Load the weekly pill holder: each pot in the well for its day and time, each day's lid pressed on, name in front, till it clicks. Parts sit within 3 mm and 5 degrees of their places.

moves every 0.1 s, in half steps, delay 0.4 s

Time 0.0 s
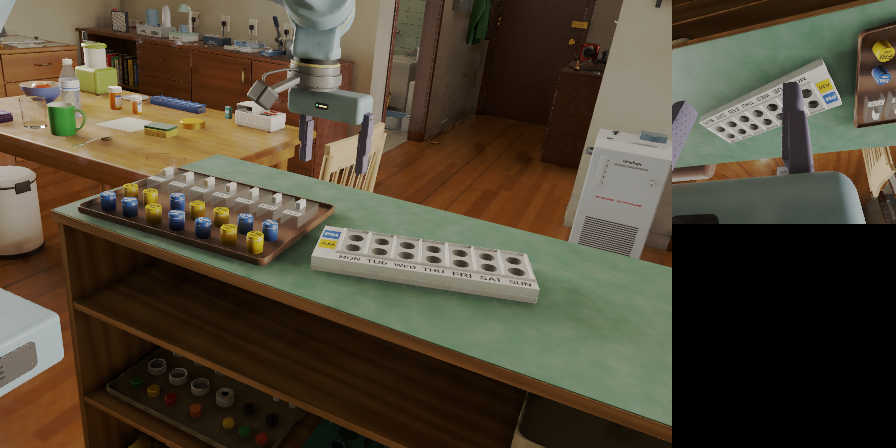C523 R494556430500600500411500545072e420478411

hold
B500496500
B500485500
B500470500
B500456500
B500448500
B500445501
B499446501
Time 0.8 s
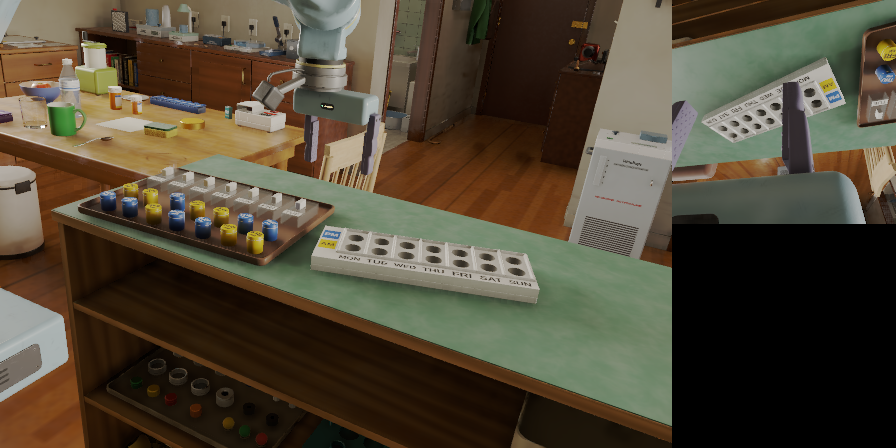C523 R497556429500600500411500545072e422478409

B499452500
B500463500
B500476500
B500490500
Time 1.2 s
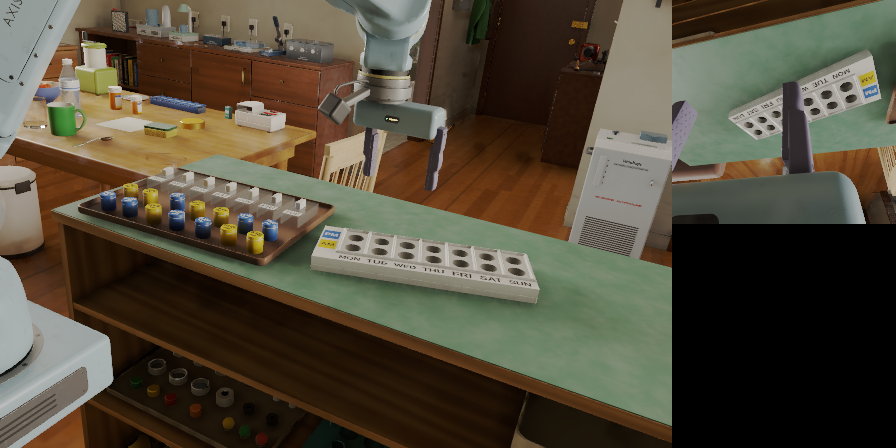C523 R518557418500600500411500545072e441478400

hold
hold
hold
hold
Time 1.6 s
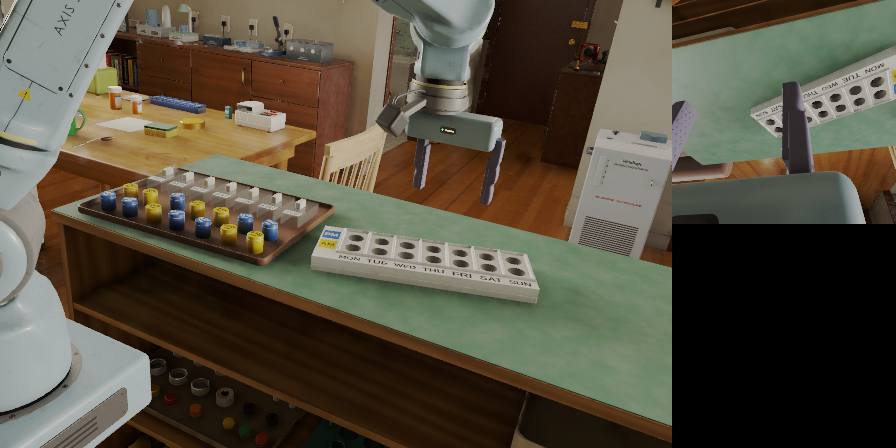C523 R531557411500600500411500545072e457478392

hold
R503508513500498500500
R507520529500494500500
R514538552500492500500
R518550569500490500500
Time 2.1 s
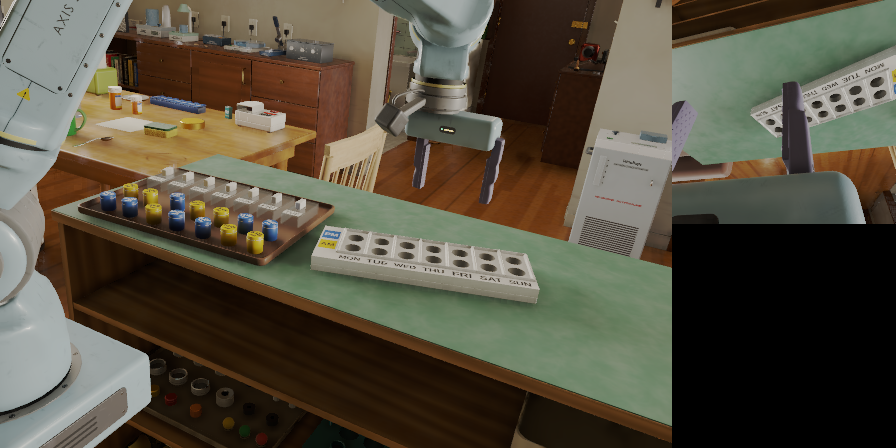C523 R531556412500600500411500545072e457478392

R519558582500488500500
R519558582500488500500
R520558581502488499500
R520558581502488499500
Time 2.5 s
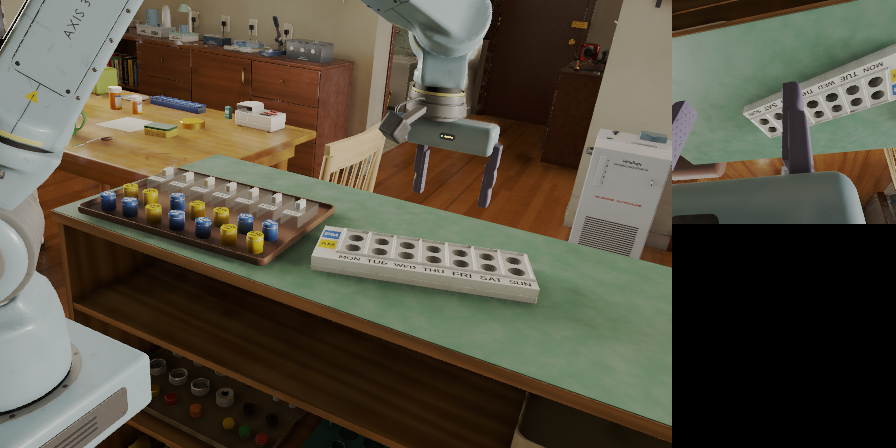C523 R532561418500600500409500542072e460480395

R520558584500488500500
R520558584500490500500
R520558584502490499500
R520558584502488499500
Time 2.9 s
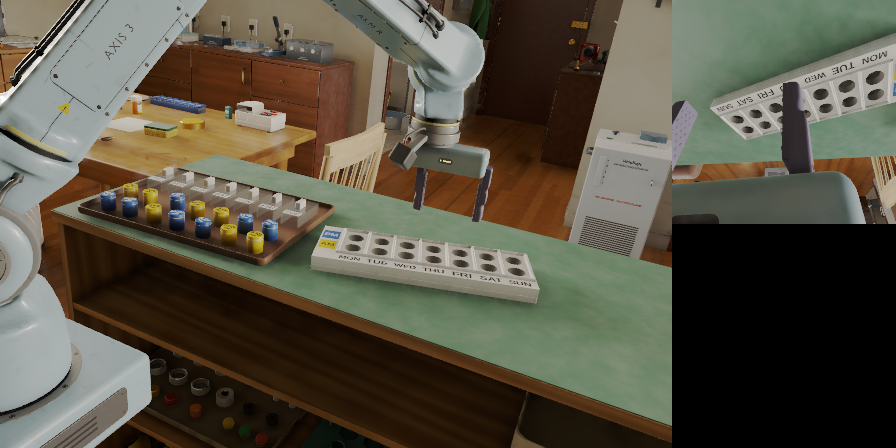C523 R536574436500600500406500533072e469489404

R519558582500488500500
R518554575500488500500
R515540556502492499500
R509526535502496499500
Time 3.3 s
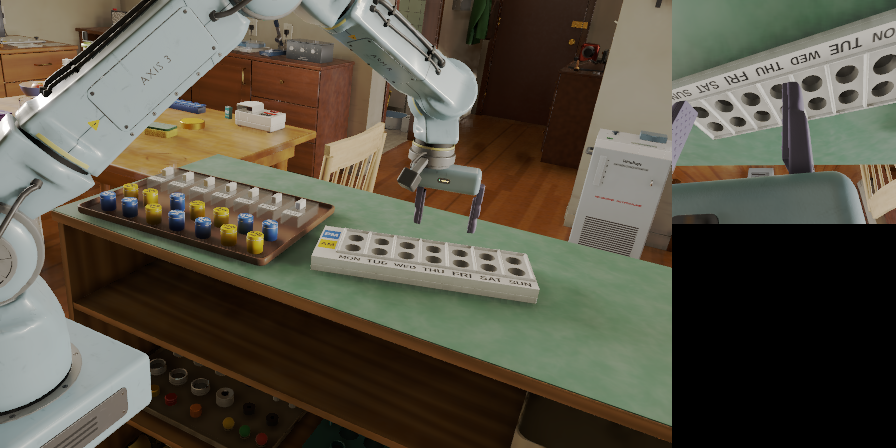C523 R540586454500600500403500525072e478500416

R505510517
R501504504500498500500
hold
hold
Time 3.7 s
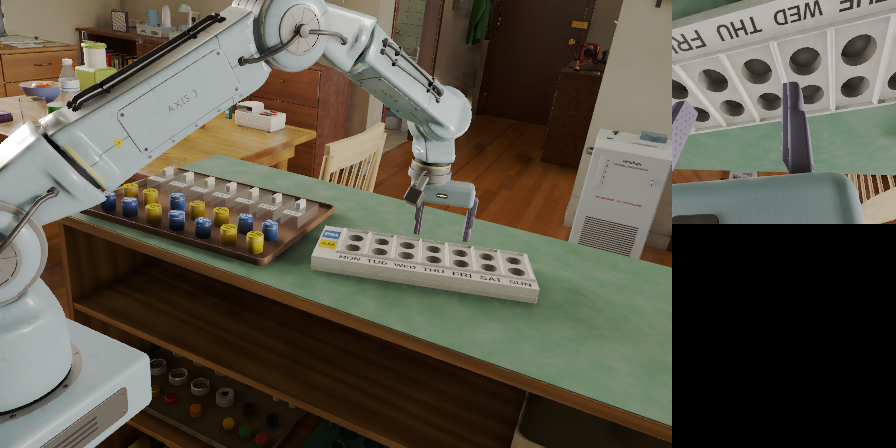C523 R543597469499600500401499517072e484514426

R497530503
R493556504
R493552504
R496532501
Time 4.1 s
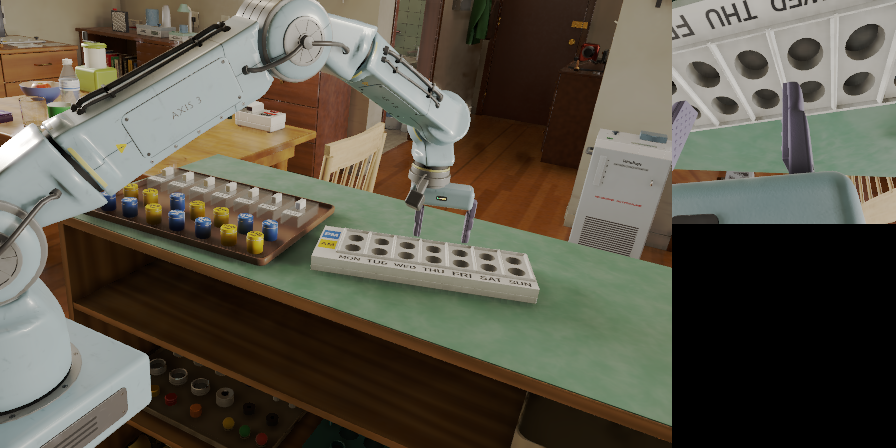C523 R544599472500600500401500515072e484517427

R500526500
R503528500
R504518499
R504506499
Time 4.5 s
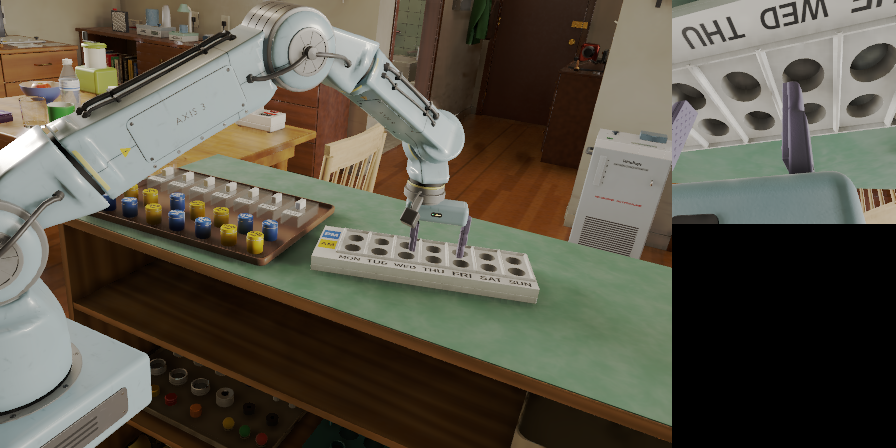C523 R543607473500600500401500515072e485520429

hold
hold
R502502499500500500486
hold
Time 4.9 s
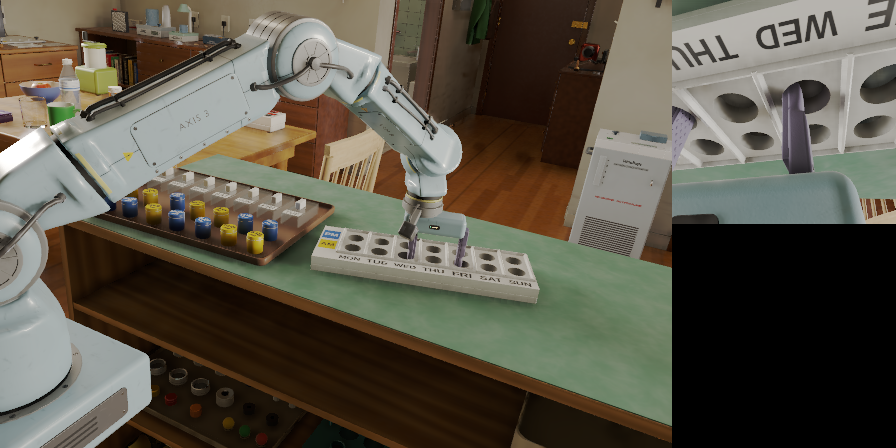C523 R543613473500600500401500515072e487523429

hold
hold
hold
hold
hold
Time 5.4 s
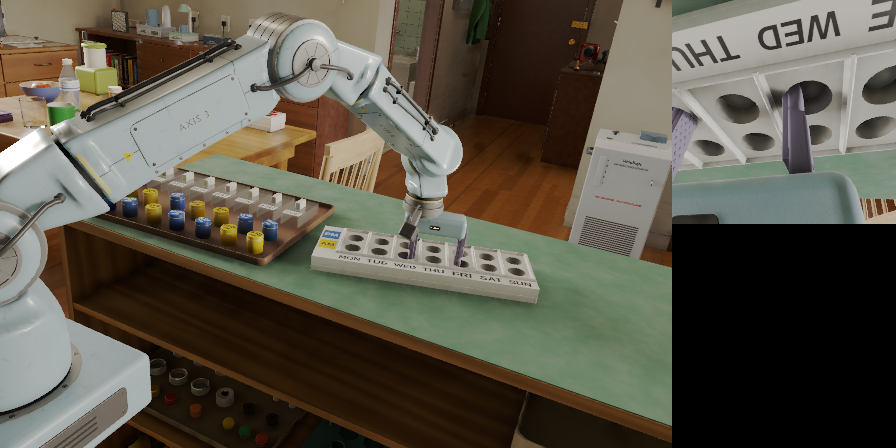C523 R544613473500600500401500515066e487523429

hold
R491502487500508500500
R479502476500518500500
R463500464498530501500
R452498460498536501500
R450498461500532500500
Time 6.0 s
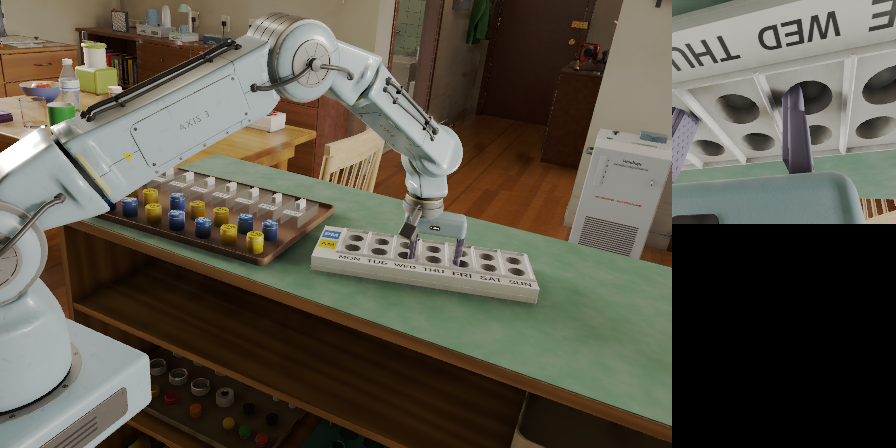C523 R544613473500600500401500515066e487523429

R449496463498530501500
R459494472498522501500
R471494483500514500500
R486494491500508500500
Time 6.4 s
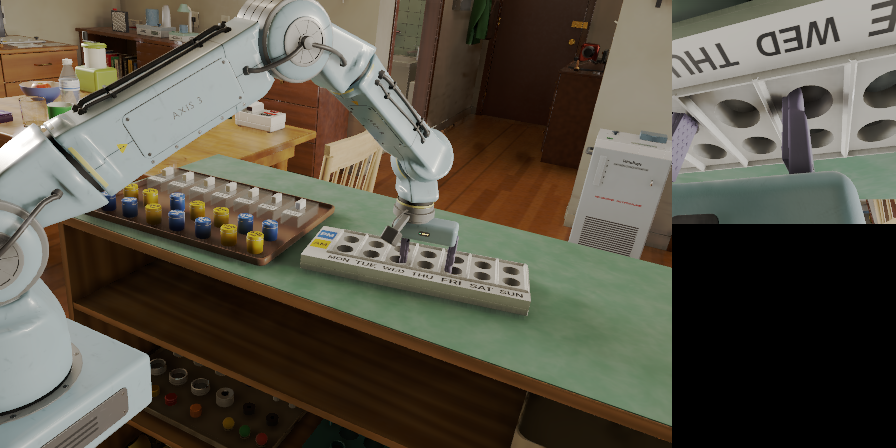C523 R538614466500600500405500532067e484516427

hold
hold
hold
R500494503500498500510
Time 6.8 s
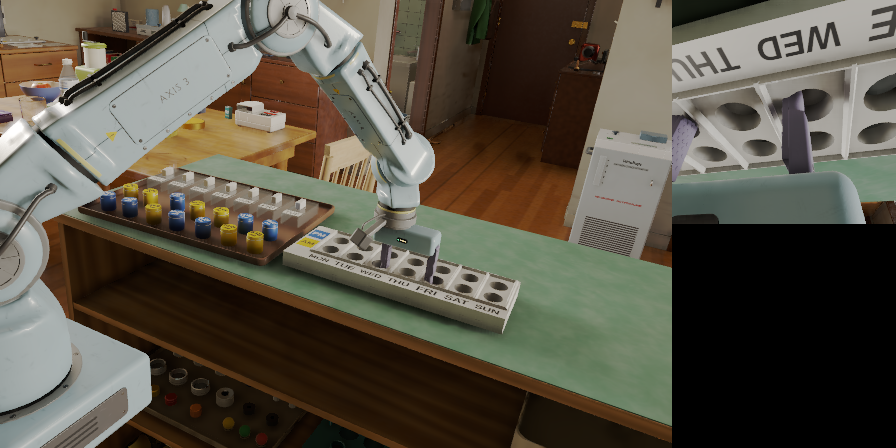C523 R530614460500600500411500546066e479509426

R500494506500496500500
R500494506
hold
hold
hold
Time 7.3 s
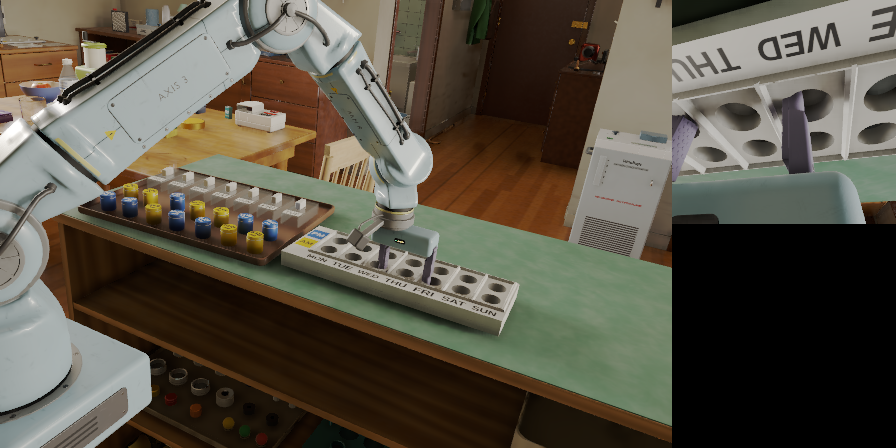C523 R530614460500600500411500547068e479509426

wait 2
R500482500
R498466501
R488466505
R474478510500498500500
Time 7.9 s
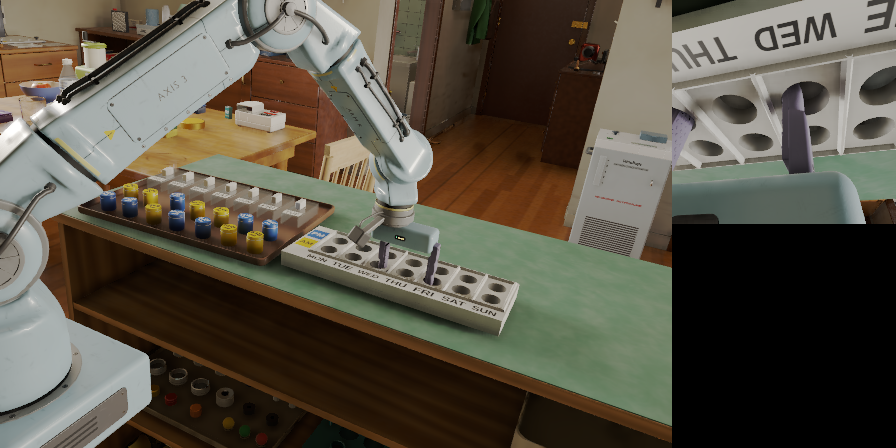C523 R529613461500600500411500545072e479509426

R445484522500496500500
R417488530500494500465
R406492535500492500500
R403496535500490500500
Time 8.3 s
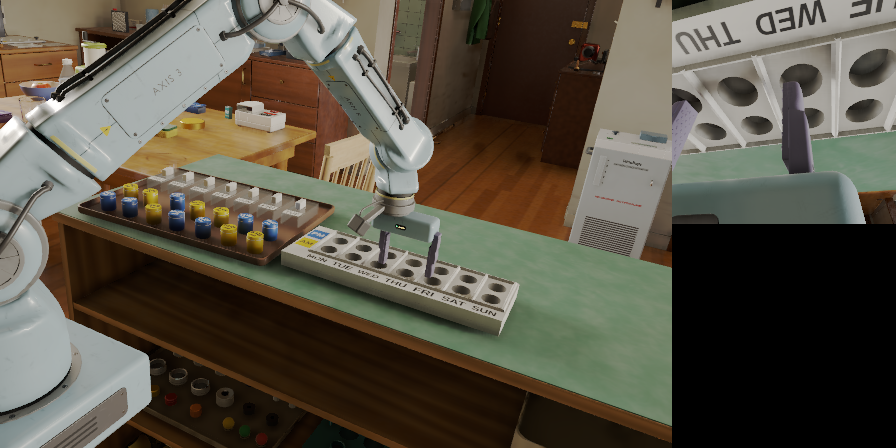C523 R528608461500600500411500546072e477505425

R400498537500488500500
R403498537500490500500
R404500536498490501500
R401500536498490501500
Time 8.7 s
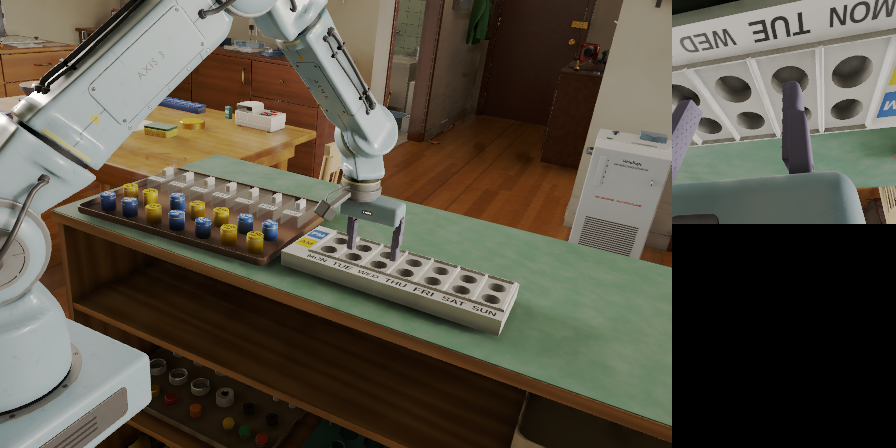C523 R513605466500600500409500542062e467499427

R401500539500488500500
R403500537500488500500
R404500536500490500500
R403500535501490502500
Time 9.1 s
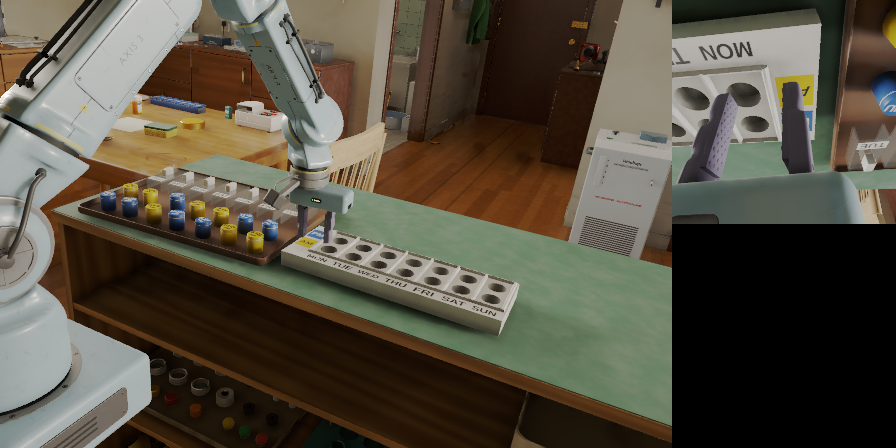C523 R491605474500600500406500534037e456494431

R400500537501490502500
R404500536500490500500
R404500536500490500500
R401500536500490500500
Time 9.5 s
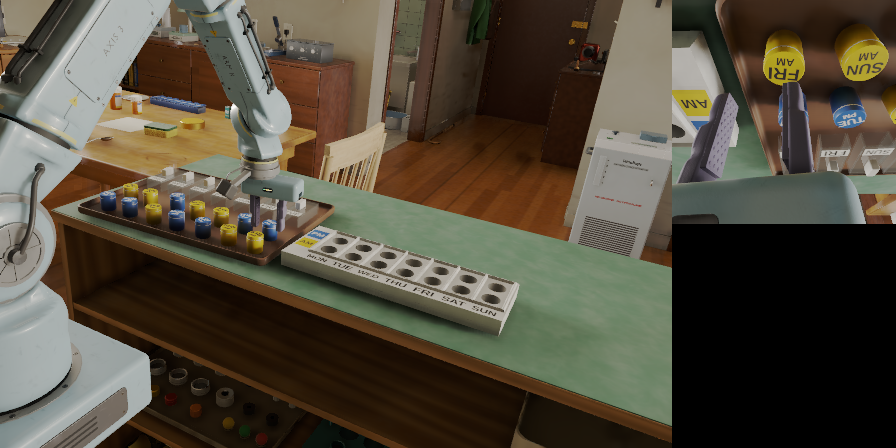C523 R469605482500600500403501526037e444491436

R404500536498490501500
R410500534498490501500
R432500525500492500500
R455500515500494500500
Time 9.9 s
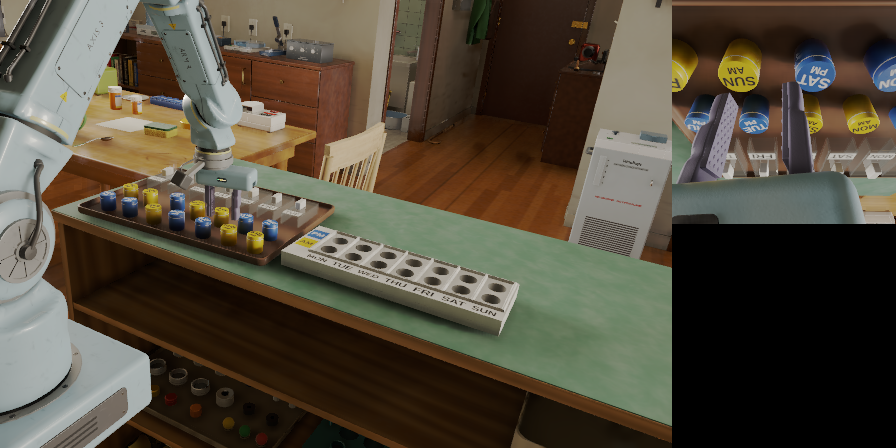C523 R447605489500600500402500518037e432491440

R480500507
hold
hold
hold
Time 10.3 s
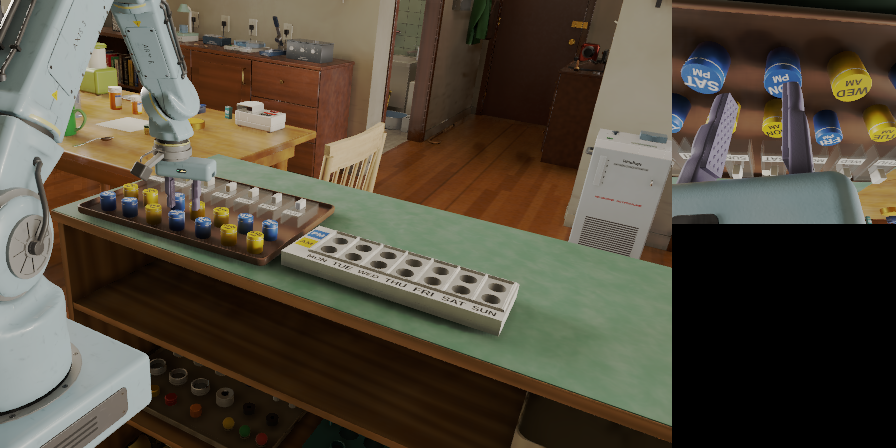C523 R428605496500600500401500511037e422492443

R501516502
R503530503500498500500
R505530503
R506522500501500502489
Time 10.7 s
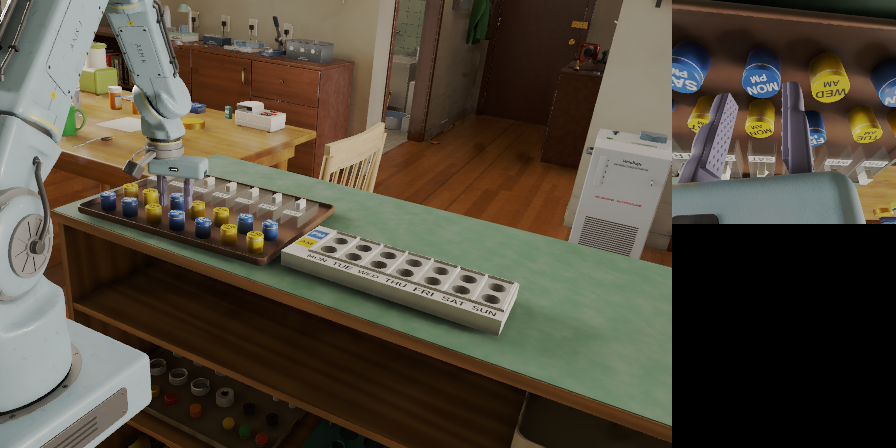C523 R426605497500600500401500510037e421492444

R504512499
hold
hold
hold
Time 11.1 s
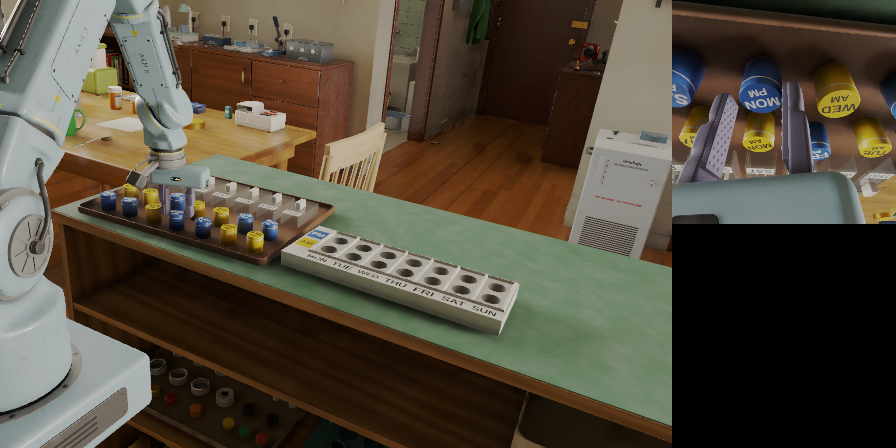C523 R426610497500600500400500509037e421495447

R502500499499500498496
hold
hold
R501484502500502500500
R506466500500506500500
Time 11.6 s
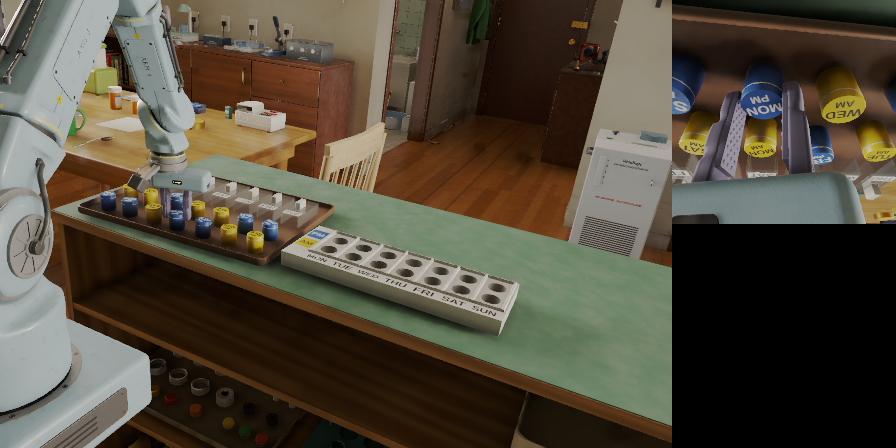C523 R427611497499600500400499509029e422496447

R527444495502508499500
R553436491500512500500
R579450487501512502500
R596474485500512500500
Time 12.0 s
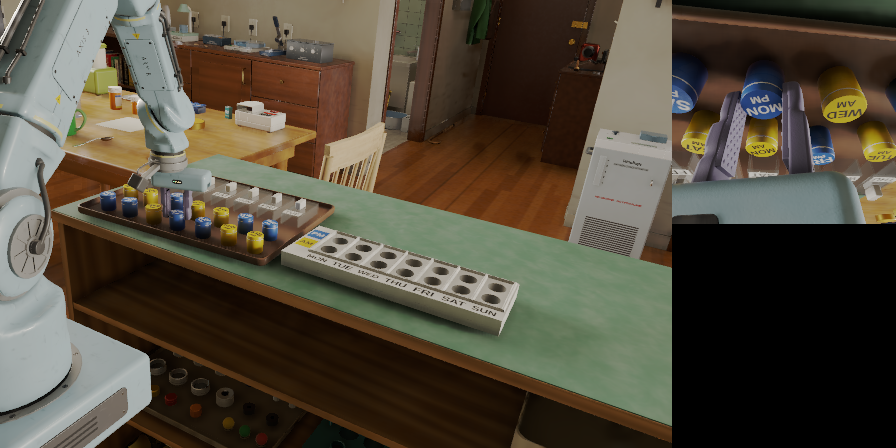C523 R427610497500600499401500510029e422495447

R606490481500512500500
R605500480500512500500
R606504481500514500500
R602504483500512500500
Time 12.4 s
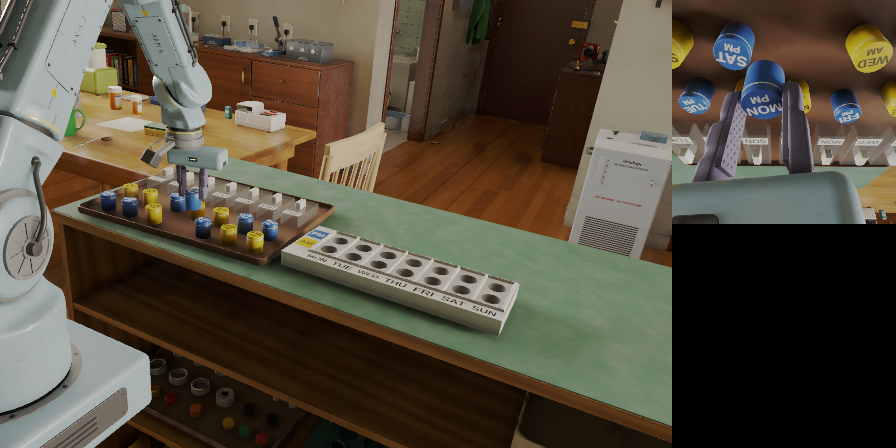C523 R438598496500600500402500518029e426489439

R605504483500512500500
R603506481500512500500
R603506481500512500500
R603504481499512498500
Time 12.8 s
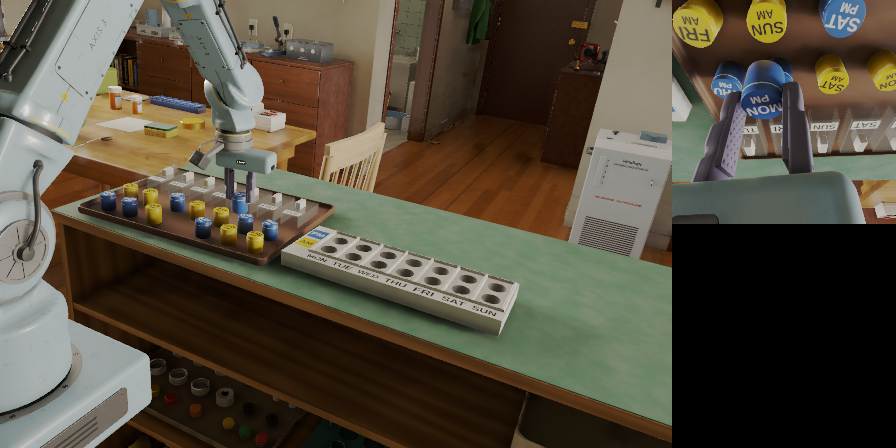C523 R461597492500600500404500527029e437490437

R602504483500512497500
R595504484502512499500
R570502486500510500500
R546502492500506500500
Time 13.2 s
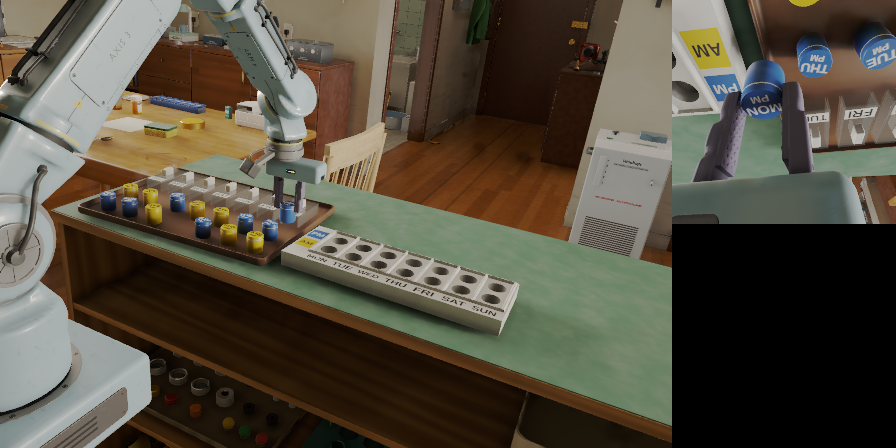C523 R484598488499600500407499536029e450495437

R521502497
R507500499500502500500
hold
hold
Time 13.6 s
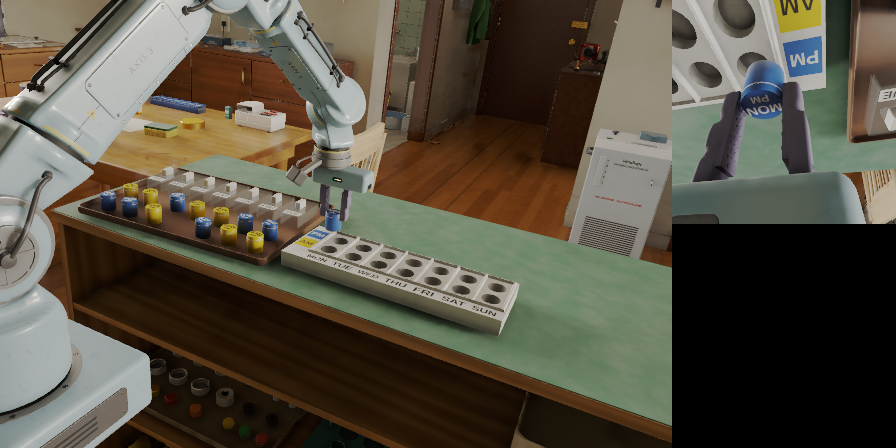C523 R504599485500600500410500544029e460500436

hold
hold
R501518502
R501534502
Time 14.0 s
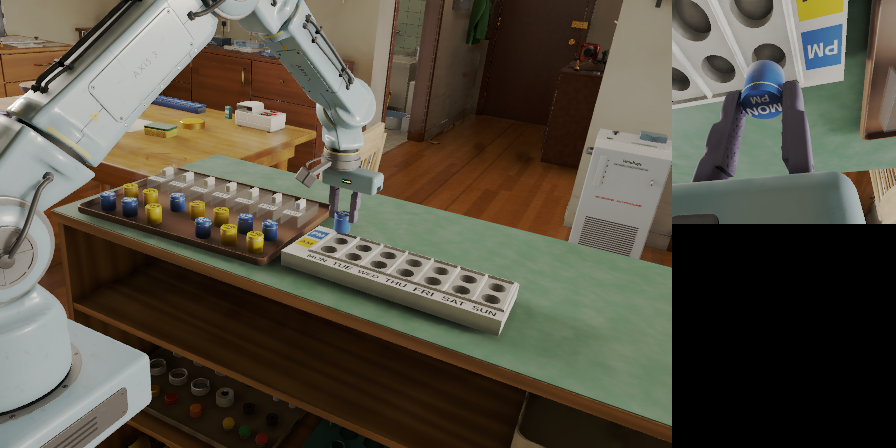C523 R507599485500600500411500546029e461501436

R501536502
R500526500
R499522498
R500526500
R500514500
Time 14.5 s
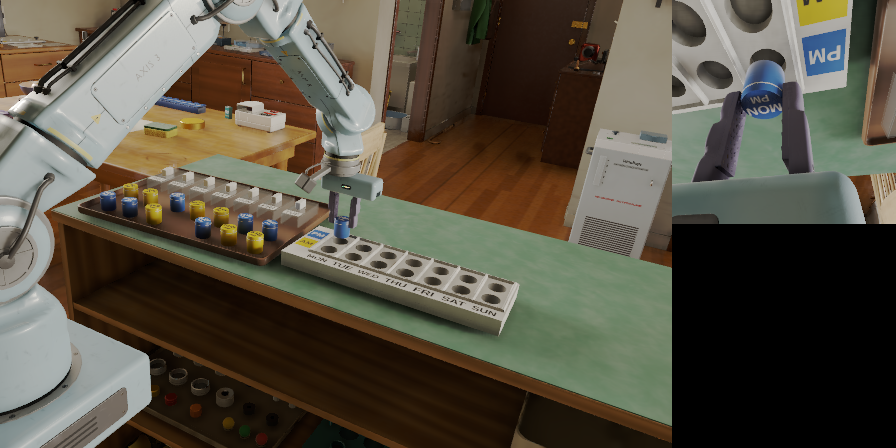C523 R507603485500600500411500545029e462503437

R500502500
hold
hold
R500502500500500500510
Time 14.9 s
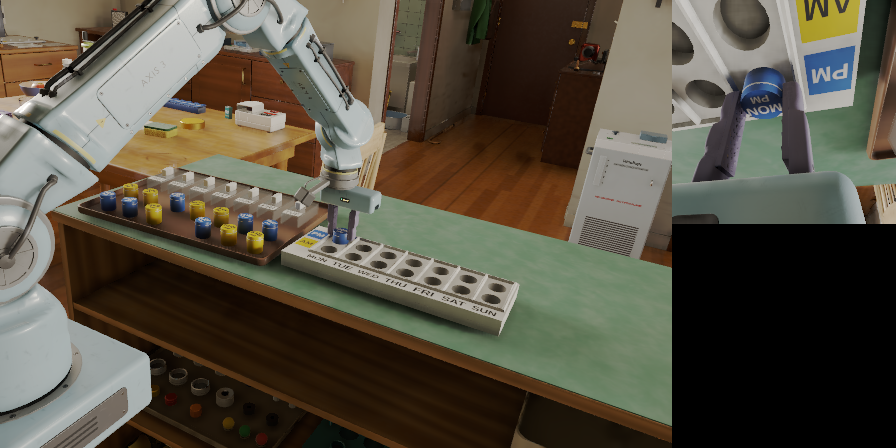C523 R507608485500600500411500546029e464506439

R500502500500500500508
hold
hold
hold
hold
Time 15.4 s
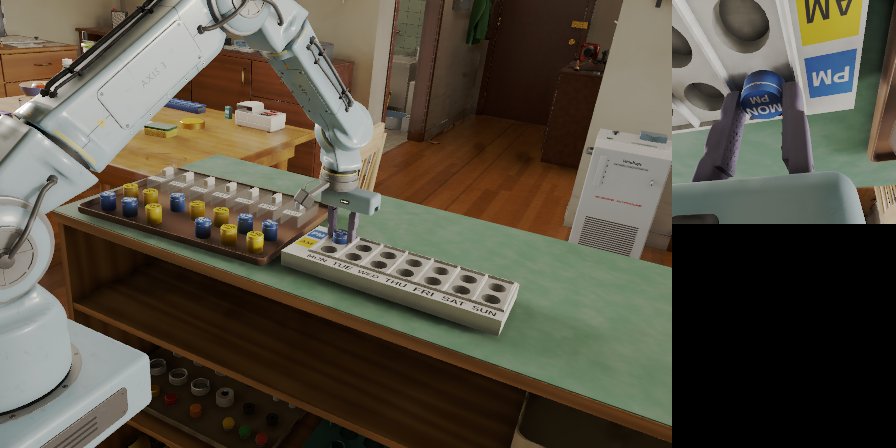C523 R507609485500600500411500546029e464506439

R498484501
R493468504500498500500
R467462513500494500500
R438466523500490500500
R416474531500486500500
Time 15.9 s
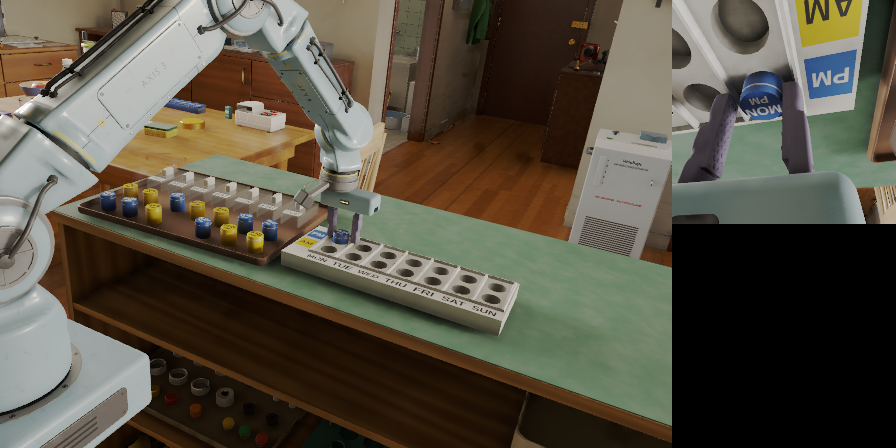C523 R507609485500600500411500546037e464506439

R407486534500484500500
R404494536500484500500
R406496535500484500500
R406498535500484500500
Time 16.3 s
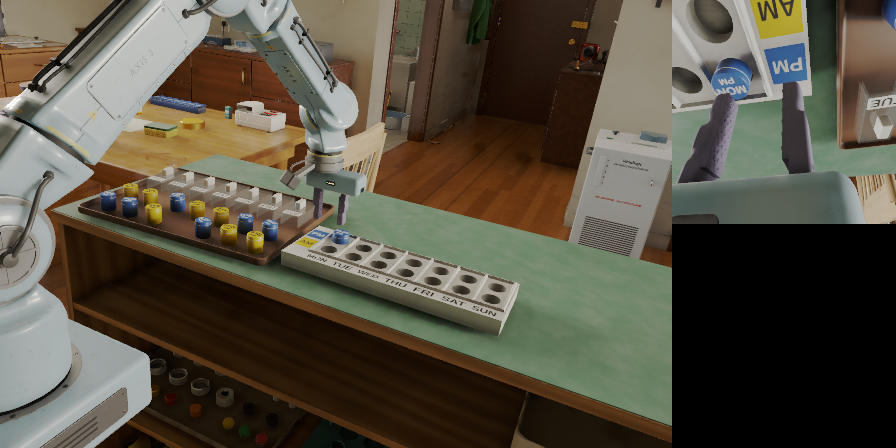C523 R497601488500600500409500541037e458501438

R403500535500484500500
R401500536500484500500
R404502536500486500500
R407504536500486500500
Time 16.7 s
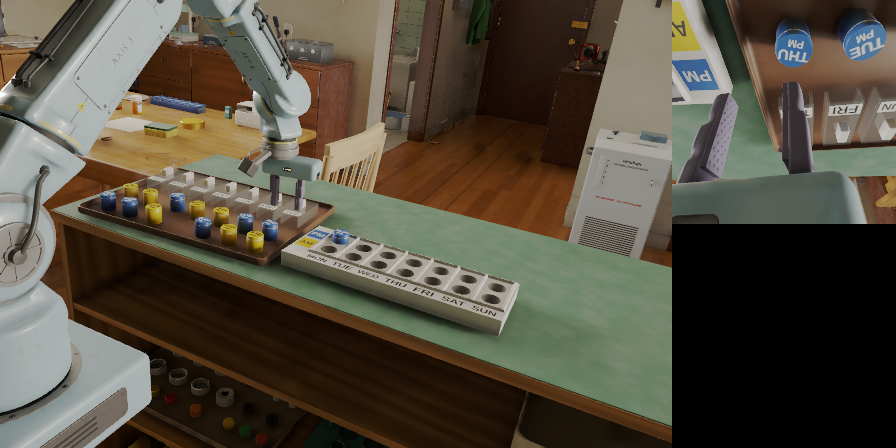C523 R476599496500600500404500529037e447497440

R406506535498484501500
R406510535498484501500
R417516530500486500500
R441522520501488502500
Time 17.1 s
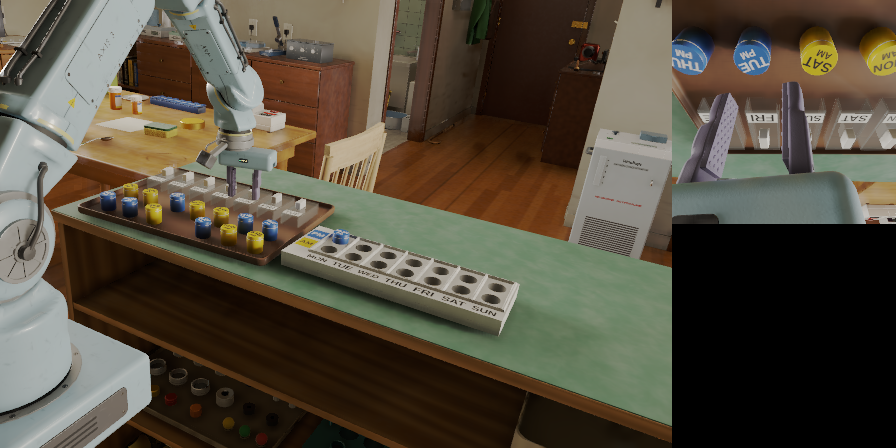C523 R455600503500600500402500518037e437495444

R468522512501492502500
R487514506
hold
hold
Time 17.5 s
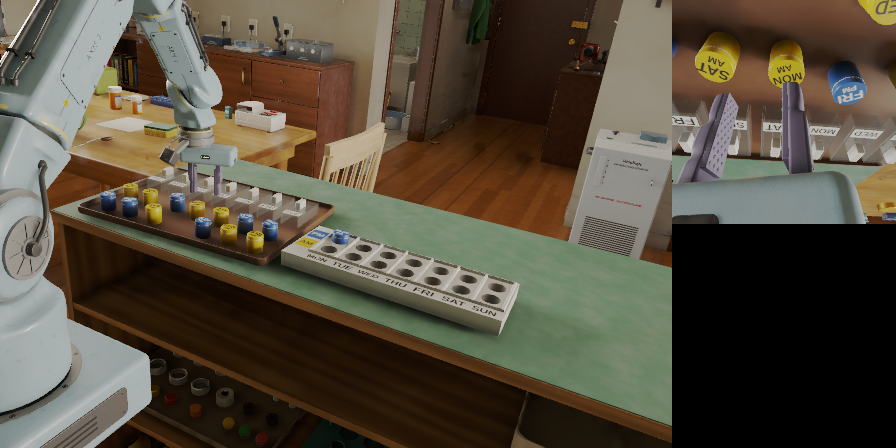C523 R435602510500600500400500506037e427498448

hold
R500514500
R501528502
R503530500
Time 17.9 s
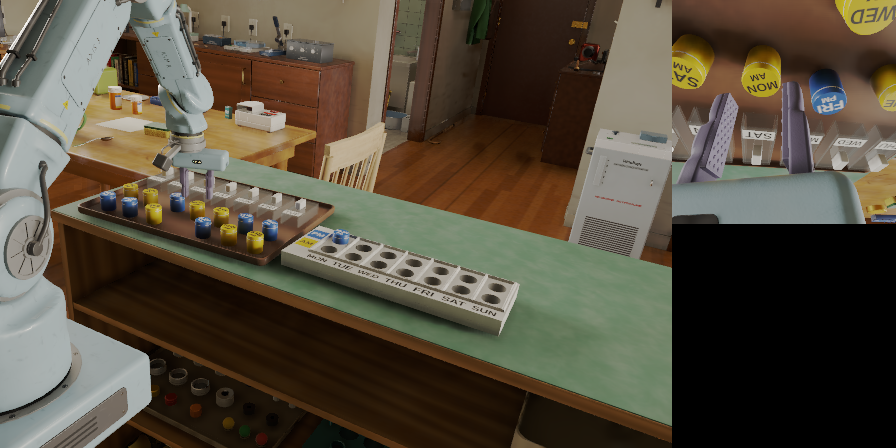C523 R432605511500600500400500504037e426499451

R504522499500500500489
R504512499
R503506500
hold
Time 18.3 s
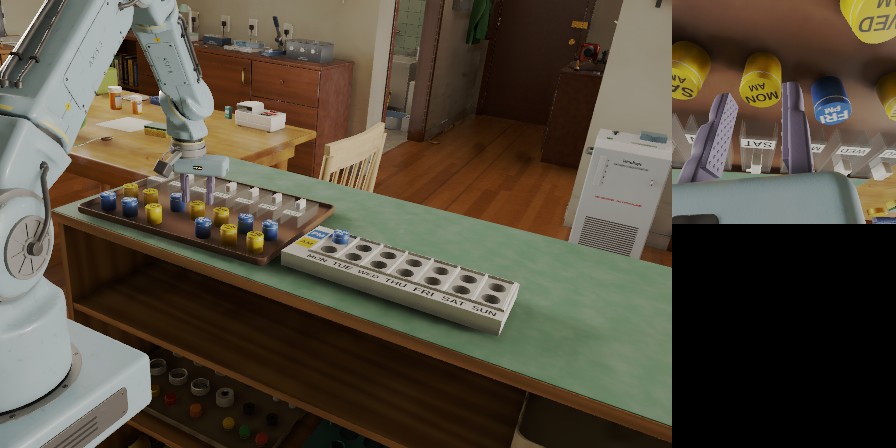C523 R433609511500600500400500504037e426501452

hold
R500502500500500500496
hold
hold
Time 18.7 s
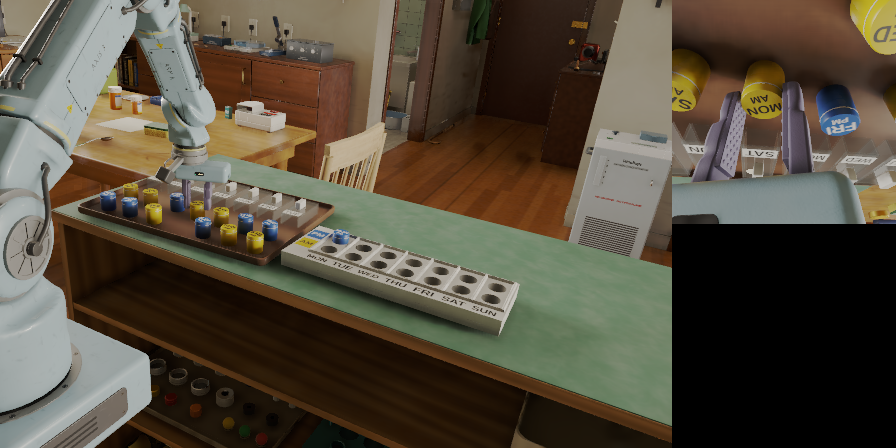C523 R433611511500600500400500504029e427503453

R503486500500502500500
R506468498500506500500
R522446489500510500500
R543436476500514500500
R565450465500514500500
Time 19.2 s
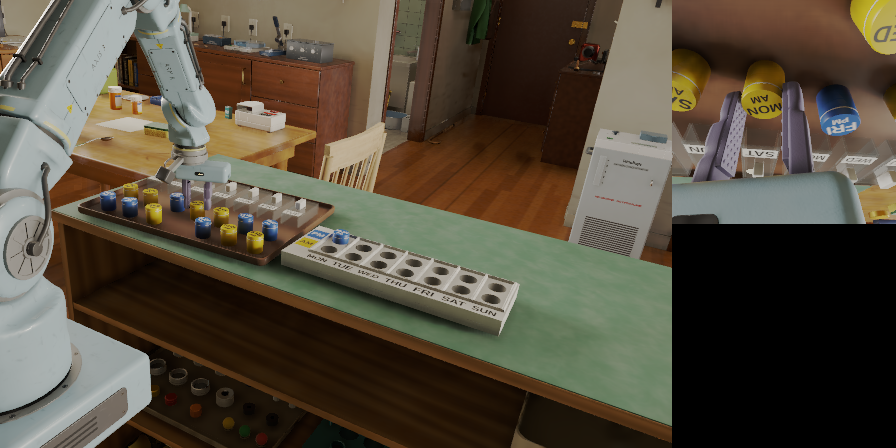C523 R433611511500600500400500504029e427503453

R581470456499514498500
R591488452499514498500
R591496449500514500500
R588504452500514500500
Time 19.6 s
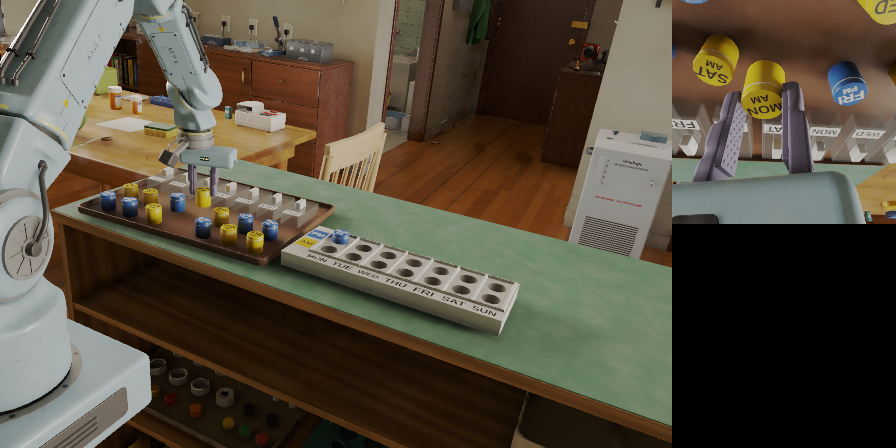C523 R438601508500600500401500511029e428497447

R588506452500514500500
R588504452500514500500
R590502451500516500500
R591504449500516500500
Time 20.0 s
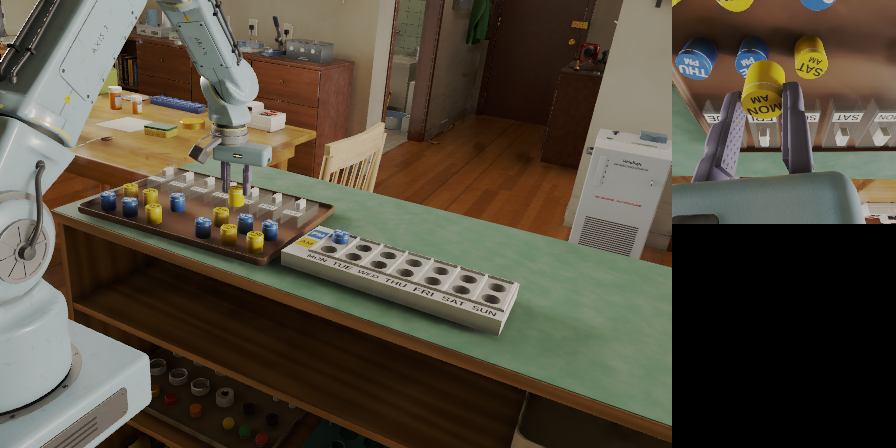C523 R457597498500600500402500522029e436492440

R588506452500514500500
R588504452500514500500e538510485
R582504454500514500500e535510488
R562502467499510498500e530508489
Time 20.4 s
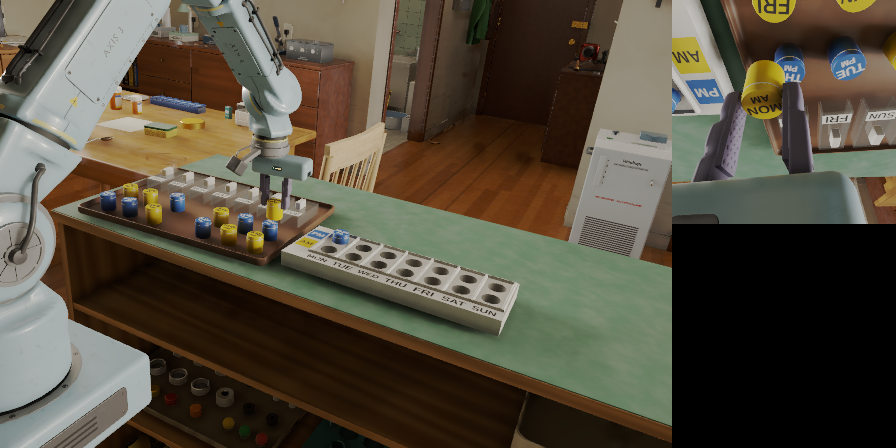C523 R477598488500600500406500533029e446492436

R540502479499506498500e520506493
R516502491
R506500498500502500500
R500500500
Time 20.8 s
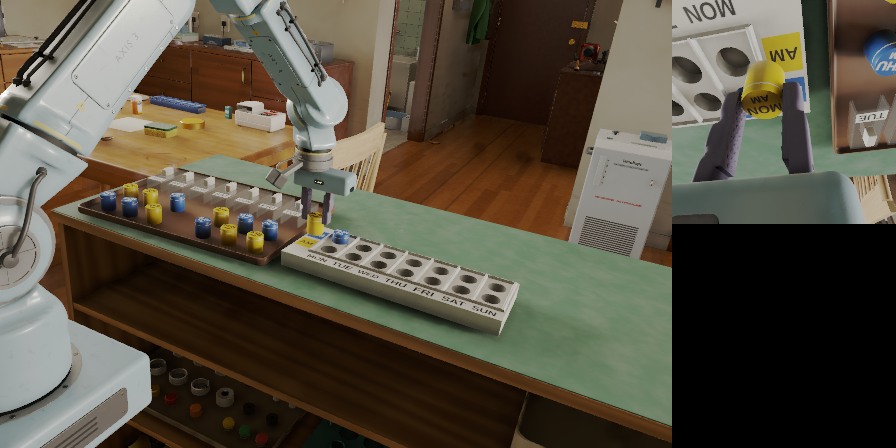C523 R496599478499600500410499543029e455494432

hold
hold
hold
R498500501
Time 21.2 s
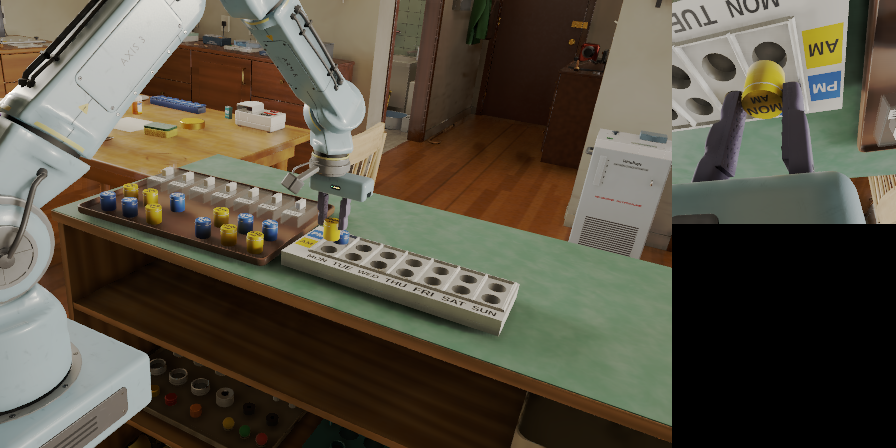C523 R502599475500600500411500545029e458495431

hold
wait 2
R498516501
R497534500
R498536501
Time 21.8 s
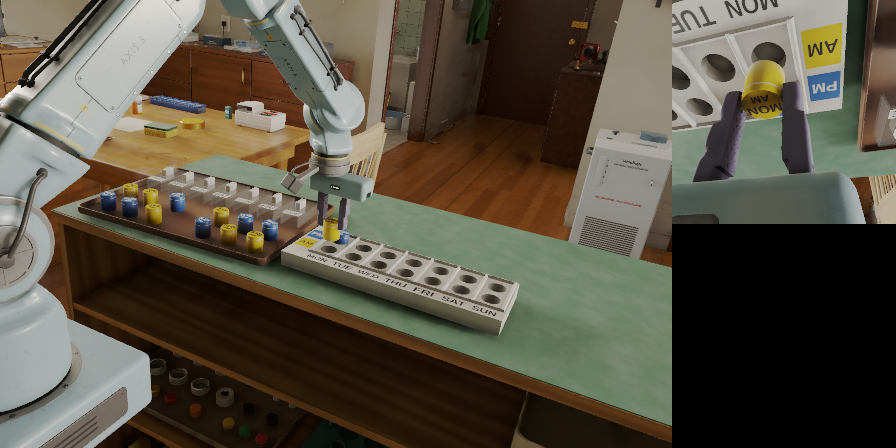C523 R502599475500600500411500546029e458495431

R500526500
R502522499
R500522500
R500514500
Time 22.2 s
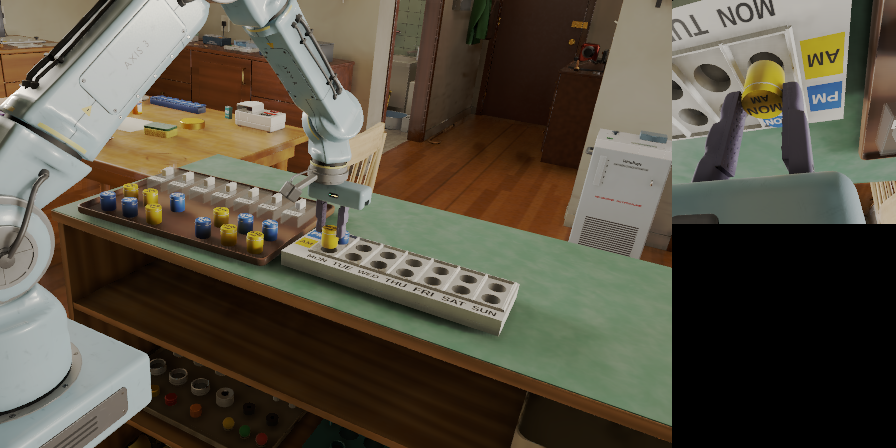C523 R501604475500600500411500546029e459497433

hold
hold
R500500500500500500510
R500500500500500500508
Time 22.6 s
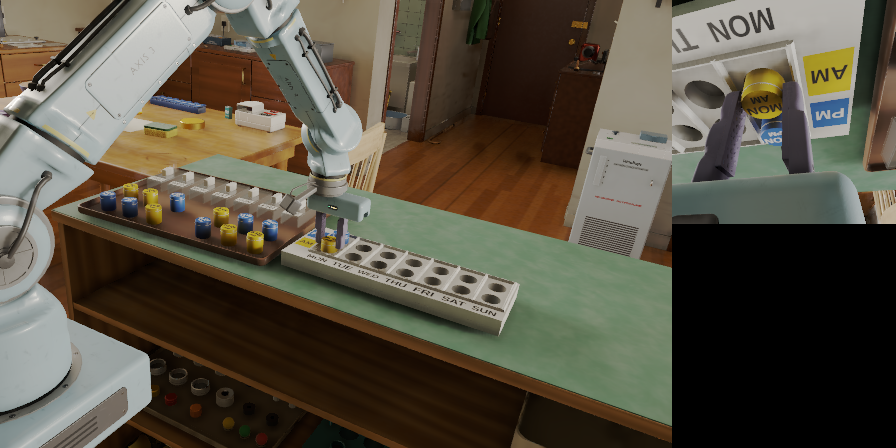C523 R501608475500600500411500546029e461500434

hold
hold
hold
hold
R497484500500498500500
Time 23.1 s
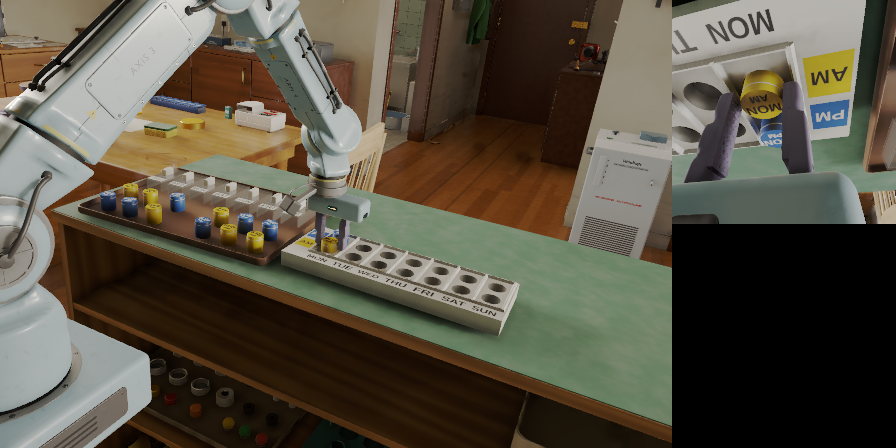C523 R501609475500600500411500546037e461500435

R491470505500496500500
R463468522500490500500
R435478541500484500500
R416490550500478500500
R413502552500476500500
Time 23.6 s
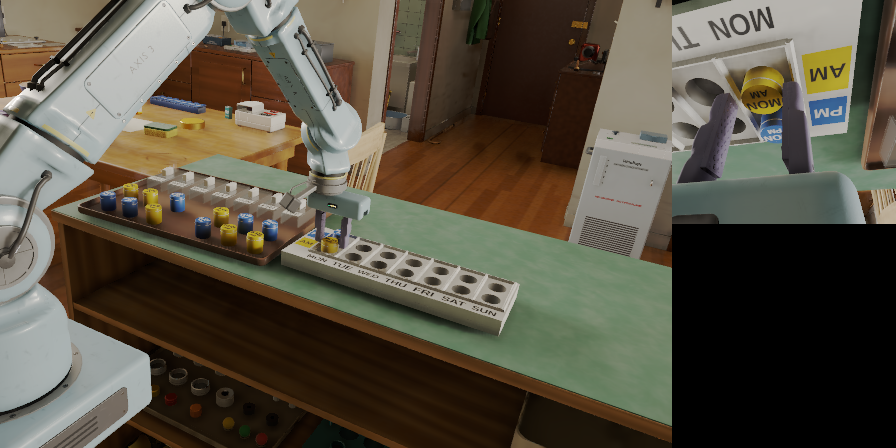C523 R501606475500600500411500545037e460499434

R409508553500474500500
R409508553500474500500
R411506554500474500500
R419506550500476500500
